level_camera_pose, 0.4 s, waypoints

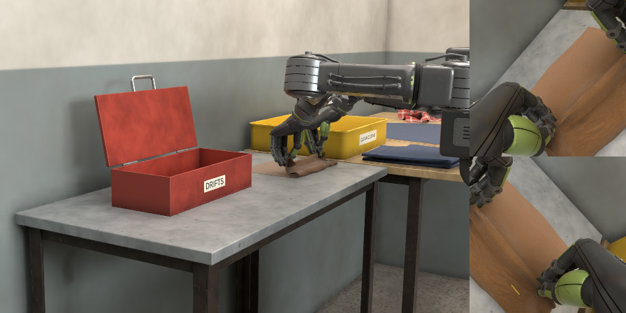R 248 346 2010, 2 100 -1, -95 2 30, 0, tips 15 43 125, 22 52 126, 5 52 126, -13 47 121, -28 49 110. L 153 346 1869, -1 100 0, 68 0 -74, 0, tips 17 -50 120, 21 -60 126, 4 -52 124, -12 -50 122, -28 -52 110. Base. Camera 383, 0 18 98, 100 -1 0
R562587753502600499405502530000t500500500i500500500m500500500r500500500l500500500 L538587717499600500568500426000t500500500i500500500m500500500r500500500l500500500 B500500500

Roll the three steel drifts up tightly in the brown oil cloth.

R560589754502600499405502530000t507548470i495470484m500485492 L536589719499600500568501427000t504471481i499527488m501509495l500499500
